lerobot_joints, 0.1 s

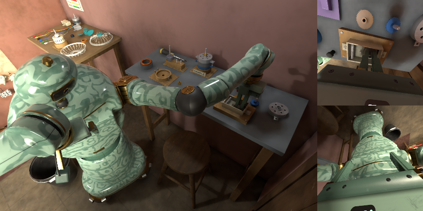R joints 147 11 -80 90 -72 130 -133, 367 3 202, -52 0 -86, -1 -100 0, 110. L joints 133 15 83 80 29 128 -35, 448 614 49, 4 -12 -99, 95 31 0, 11. Torso joints 73. Base. Camera 738 112 610, -62 28 -73, 50 86 -10
{"right_j1.pos": 147.2, "right_j2.pos": 10.7, "right_j3.pos": -80.3, "right_j4.pos": 90.2, "right_j5.pos": -72.5, "right_j6.pos": 130.3, "right_j7.pos": -132.7, "right_grip.pos": 100, "left_j1.pos": 133.1, "left_j2.pos": 15.2, "left_j3.pos": 82.8, "left_j4.pos": 80.2, "left_j5.pos": 28.9, "left_j6.pos": 128.0, "left_j7.pos": -34.7, "left_grip.pos": 10, "t1.pos": 73.2, "forward.pos": 0.0, "left.pos": 0.0, "turn_left.pos": 0.0}

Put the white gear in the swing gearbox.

{"right_j1.pos": 147.2, "right_j2.pos": 10.7, "right_j3.pos": -80.4, "right_j4.pos": 90.2, "right_j5.pos": -72.5, "right_j6.pos": 130.3, "right_j7.pos": -132.7, "right_grip.pos": 100, "left_j1.pos": 133.0, "left_j2.pos": 15.4, "left_j3.pos": 82.8, "left_j4.pos": 80.0, "left_j5.pos": 29.0, "left_j6.pos": 127.9, "left_j7.pos": -34.7, "left_grip.pos": 20, "t1.pos": 73.2, "forward.pos": 0.0, "left.pos": 0.0, "turn_left.pos": 0.0}
